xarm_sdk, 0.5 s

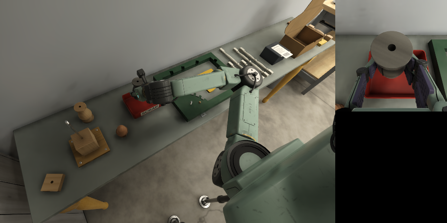R 706 113 109, 69 6 -72, 8 -100 -1, 53. Base. Camera 258 264 690, 43 -31 -85, -48 -87 8
arm.set_servo_cartesian([705.8, 112.9, 109.1, -179.6, -44.0, 4.3])
arm.set_gripper_position(373)
base.move(0.0, 0.0, 0.0)

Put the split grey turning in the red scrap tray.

arm.set_servo_cartesian([711.1, 96.4, 97.8, -180.3, -44.1, 3.3])
arm.set_gripper_position(300)
base.move(0.0, -0.1, 0.0)
